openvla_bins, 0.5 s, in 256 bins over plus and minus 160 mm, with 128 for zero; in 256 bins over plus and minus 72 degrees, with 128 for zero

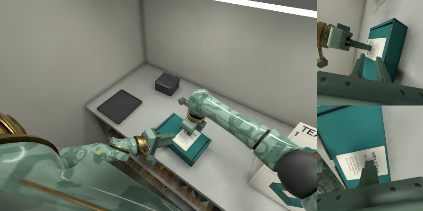R 139 121 631, -1 65 76, 70 -54 47, 0. L 48 137 576, 86 -4 51, -26 82 51, 26. Base. Camera 1488, 0 -65 -76

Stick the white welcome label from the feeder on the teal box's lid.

116 142 124 128 128 128 0 96 71 149 128 121 133 112 128 128 128
